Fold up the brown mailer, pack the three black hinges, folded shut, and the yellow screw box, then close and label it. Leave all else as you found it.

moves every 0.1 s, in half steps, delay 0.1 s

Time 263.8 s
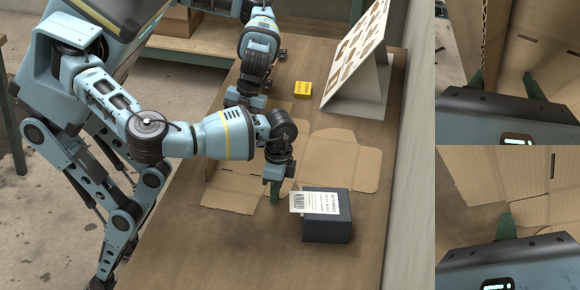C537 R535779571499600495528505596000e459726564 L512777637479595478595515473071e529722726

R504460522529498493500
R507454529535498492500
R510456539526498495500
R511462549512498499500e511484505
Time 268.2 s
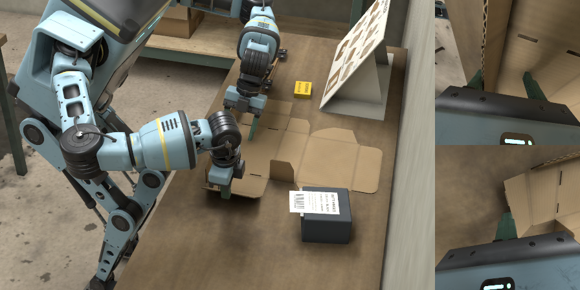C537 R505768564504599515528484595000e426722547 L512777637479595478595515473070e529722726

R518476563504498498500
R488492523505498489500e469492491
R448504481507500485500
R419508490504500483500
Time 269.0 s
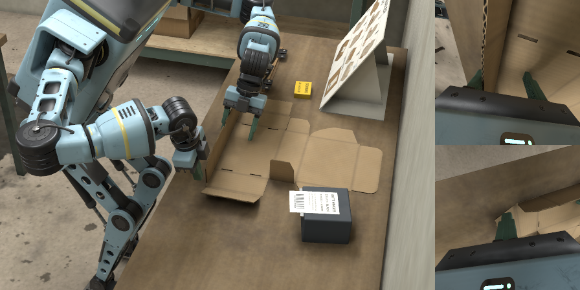C537 R485766578521596518524477594000e403718544 L512777637479595478595515473070e529722726

R492542585502498498500
R518544579
R528542560e557530502
R536526515
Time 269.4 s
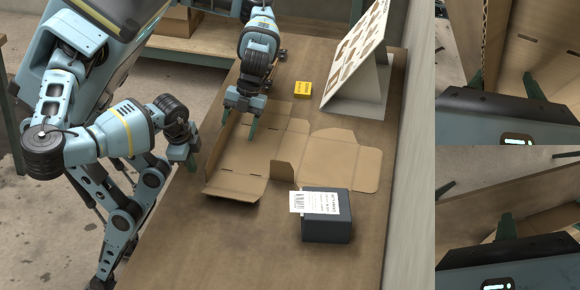C537 R484774595523596519523476594000e404721544 L512777637479595478595515473070e529722726

R543510472
R553504463
R560502474
R565502492
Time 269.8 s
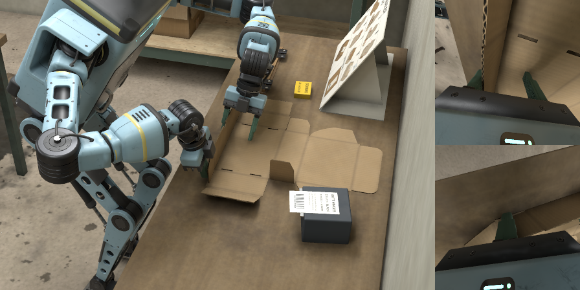C537 R494776591522596519523476594000e412724545 L512777637479595478595515473070e529722726

R569502507500502504500
R563500532503502514500
R553500551506500520500e595510529
R532502563506500520500
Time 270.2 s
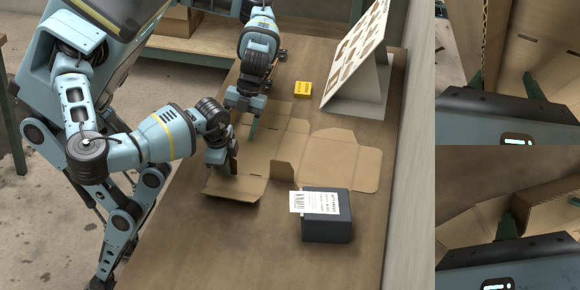C537 R508776597514597521525476594000e432728550 L512777637479595478595515473070e529722726

R509502569504500516500
R485502568503500508500
R468502559
R475502535
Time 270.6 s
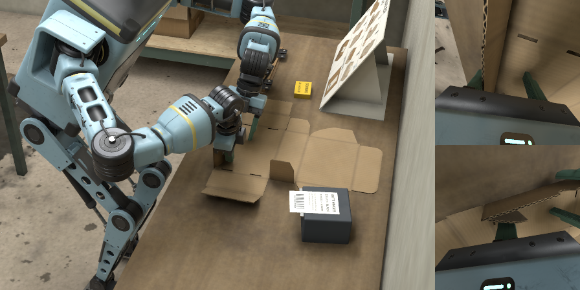C537 R506776612507597523527476593000e440730553 L512777637479595478595515473070e529722726

R495498509500498500500
R515472484500490500500
R527442469500478496500
R520426476499456490500
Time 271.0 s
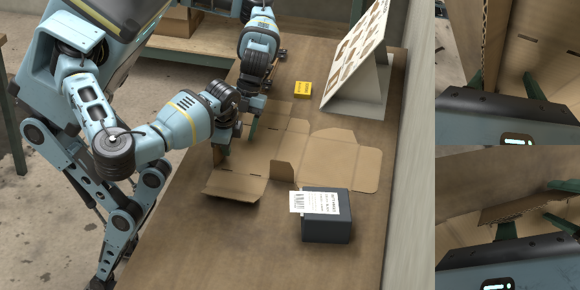C537 R507772611507597523522476595000e441730553 L512777637479595478595515473070e529722726

R501428494499436486540e506464495
R495444509501426486540
R495462515503424488540
R498478518505424489540
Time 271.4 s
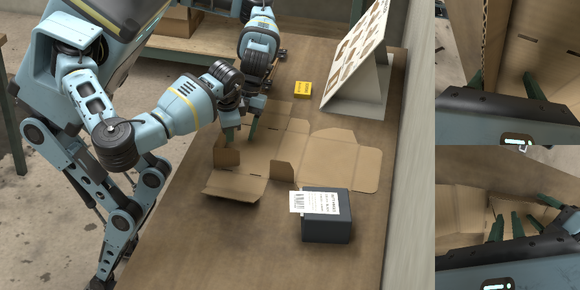C537 R507757611505597526474477594024e443723553 L512777637479595478595515473070e529722726

R500486518505424489540
R500492520505424489535
R498494522507424489500
R500494522507426491500e526498516
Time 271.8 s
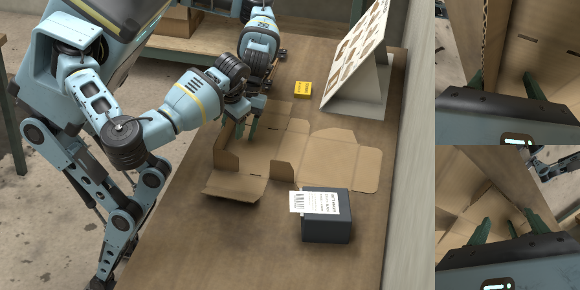C537 R506754616497596529426478563081e447723555 L512777637479595478595515473070e529722726

R500496520505430491500e526496516
R501498512503456494500
hold
hold
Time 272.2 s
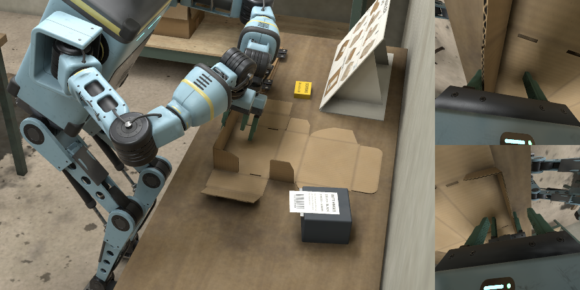C537 R505753619490595530406481528081e452723558 L512777637479595478595515473070e529722726

hold
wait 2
R506504495
hold
hold
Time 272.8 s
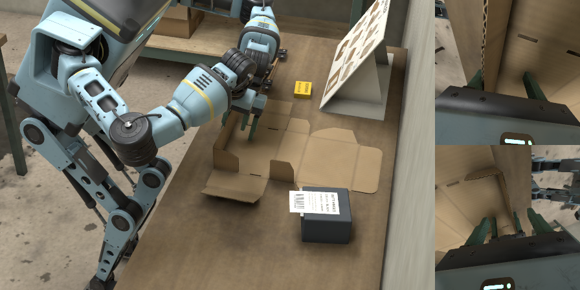C537 R506753619490595530406481528081e452723558 L512777637479595478595515473070e529722726

hold
R498540502500498502500
R494574505500498502489
R500584502
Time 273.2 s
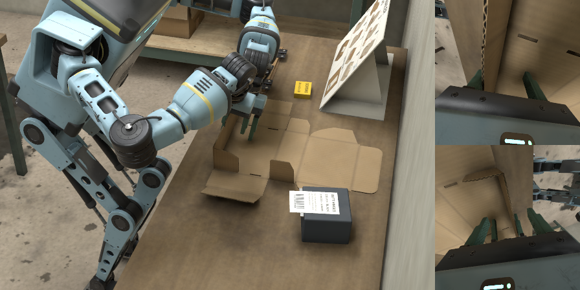C537 R505759620489595530406481527081e452725558 L512777637479595478595515473070e529722726

R510572499
R516560496
R518552494
R510548497
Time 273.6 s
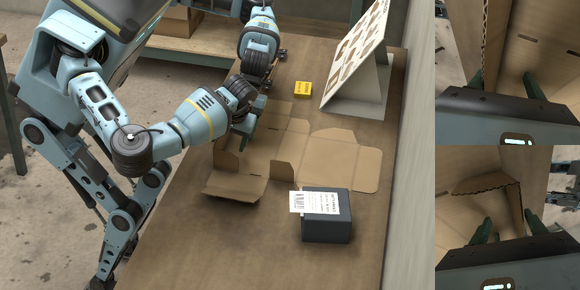C537 R507773619489595530406481527070e450732559 L512777637479595478595515473070e529722726

R496546500e490514497
R494532501502500500500
L492524503
L495486507
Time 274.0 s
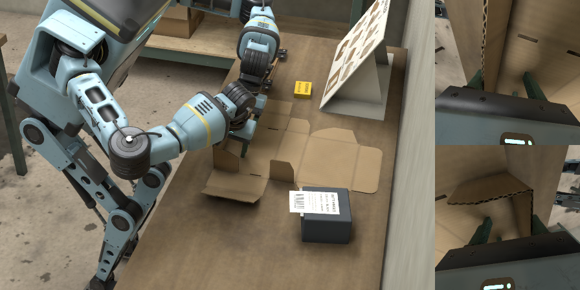C537 R507777619493595530405484527070e449734559 L512777637479595478595515473070e529722726

L497440510505500510460
L499404514503494506460e507448513
L502402520502484504460e509442525
L497436534503456506460e511460549
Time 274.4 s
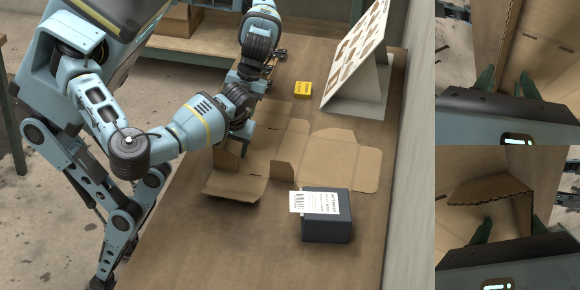C537 R507777619493595530405485527069e449734559 L511762640477595479595518476050e530716728

R494528501 L491476551503430506460e511480571
L490494559503418506471e505484576
L490498559503414506500e501482570
L492502559505414506500e501486566
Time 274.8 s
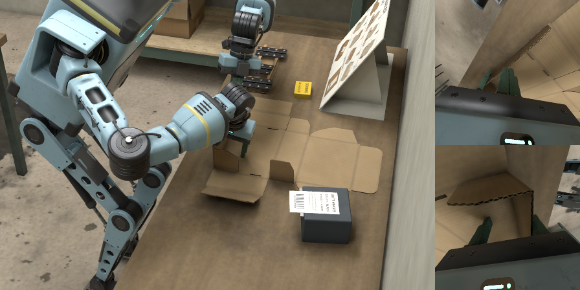C537 R507777619493595530405485527069e448734559 L509756652487595470594522527000e532710741

L490504561505416508500e497486553
L492502559505414508500
L489510555503416506500
L488542537502432504500
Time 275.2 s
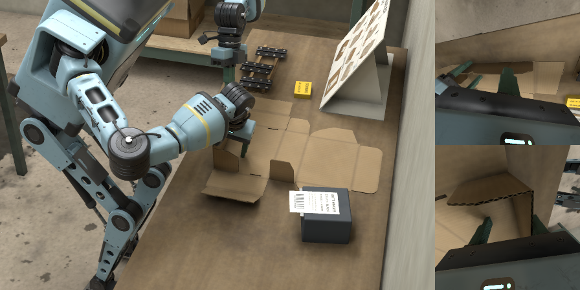C537 R507777619494595530405485527069e448734559 L506757666504595469552524582000e531706755

L485572516502450504500
L489588495502472504500e504542478
L503586486
L528556497
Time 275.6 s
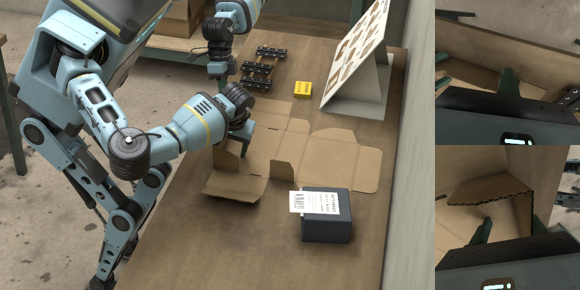C537 R507777619494595530405485527069e449734559 L504774667510595472531524592000e532715752

L551522511
L565504508
L565502492
L560502472500500502500
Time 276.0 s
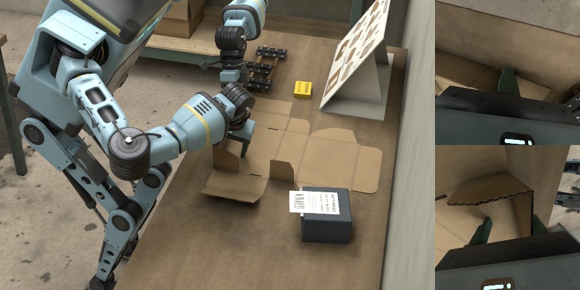C537 R507777619493595530405485527069e449734559 L515776668509596472531524592000e531716757

L554502454502500504500e505494465
L538502438503500512500e504498441
L521500428506500520500e503504427
L495502426506500520500e500508422
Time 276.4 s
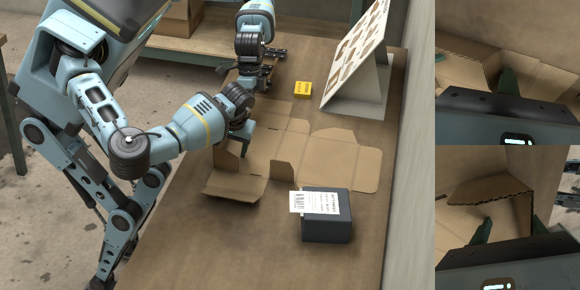C537 R507777619493595530405485527069e448734559 L524776658503596474530524592000e532716750

L471502431504500516500e497506426
L450500445501500510500
L440500462
L460502482500500500500
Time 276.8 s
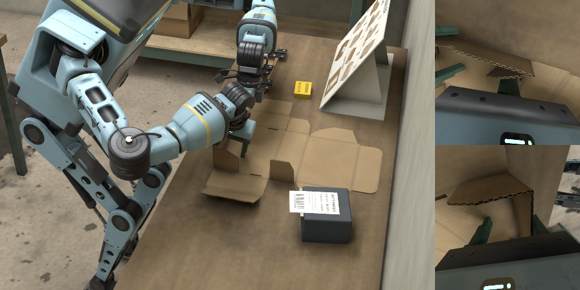C537 R507777619493595530405485527069e449734559 L516776645493597477527524593000e531717735

L491496495
R494528501501500510500 L521468506
L544434514502500500500
L548414519506500499500
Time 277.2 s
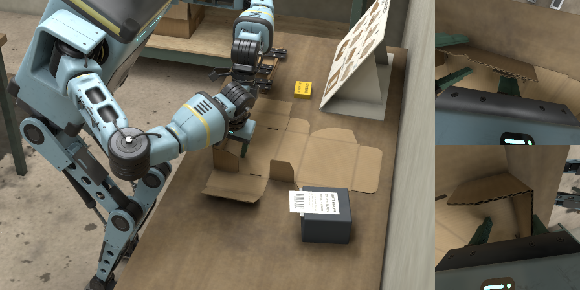C537 R507777619494595529405485527069e448734559 L516771645494597477527524593000e531716733

L540414522510500499500e501440510
L559444530514500497500
L588480538516500494500
L603504542518500496500
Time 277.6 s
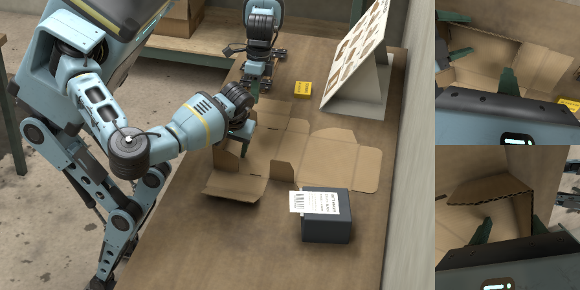C537 R507777619494595529405485527070e448733559 L530756652496599486528515595000e531705736

L603510542518500496500
L603514542518500494500
L601518542518500494500
L588534536516500494500
